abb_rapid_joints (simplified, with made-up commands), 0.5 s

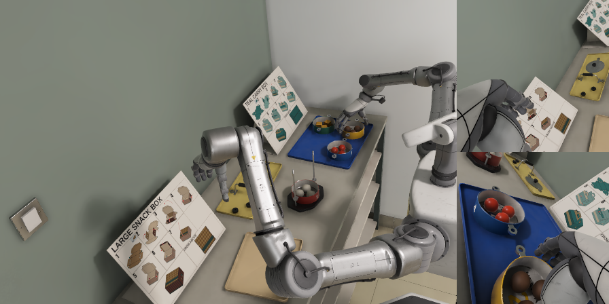R joints 72 107 -90 86 144 -53 -66, 489 -655 840, 0 0 -100, 77 64 0, 104, tips 8 -19 128, 25 122 130, 6 122 130, -11 122 126. L joints 95 76 -37 90 102 -99 14, 603 349 1251, 0 0 -100, -87 50 0, 104, tips 9 10 133, 25 -112 135, 7 -113 135, -11 -113 131. Torso joints 560. Base. Camera 28 1085 1995, 47 -68 -56, -87 -48 -15
T_ROB_R: MoveAbsJ [71.8,106.9,-90.3,85.9,144.2,-52.8,-65.9], v10, fine, tool0;
T_ROB_R: g_MoveTo 103.7;
T_ROB_R: Set_thumb [7.8,-19.0,127.5];
T_ROB_R: Set_index [25.2,121.6,129.5];
T_ROB_R: Set_middle [6.1,122.2,129.7];
T_ROB_R: Set_ring [-11.3,122.1,126.0];
T_ROB_L: MoveAbsJ [94.7,76.2,-37.5,89.7,102.2,-99.0,14.3], v10, fine, tool0;
T_ROB_L: g_MoveTo 103.7;
T_ROB_L: Set_thumb [8.8,9.9,133.1];
T_ROB_L: Set_index [24.9,-112.4,134.9];
T_ROB_L: Set_middle [6.5,-112.6,135.3];
T_ROB_L: Set_ring [-11.3,-113.2,131.3];
Set_torso [559.7];
Set_base [0.0,0.0,0.0];

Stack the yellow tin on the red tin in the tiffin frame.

T_ROB_R: MoveAbsJ [71.6,106.9,-90.4,85.9,144.3,-52.6,-66.1], v10, fine, tool0;
T_ROB_R: Set_thumb [8.2,-12.3,131.4];
T_ROB_R: Set_index [25.3,115.6,133.4];
T_ROB_R: Set_middle [6.1,116.6,132.7];
T_ROB_R: Set_ring [-11.3,111.7,131.0];
Set_base [0.0,-0.1,0.0];
